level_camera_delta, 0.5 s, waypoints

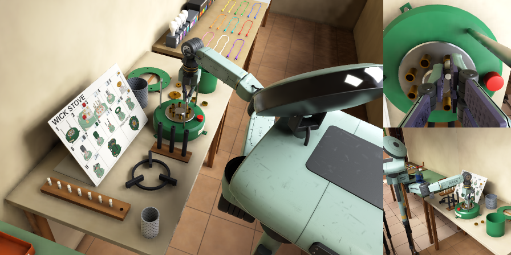R 63 821 1096, 0 100 0, 95 0 -30, 6. Base. Camera 959, 7 67 74, 99 -10 0

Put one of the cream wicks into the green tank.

R500509500500500500494 B500500500
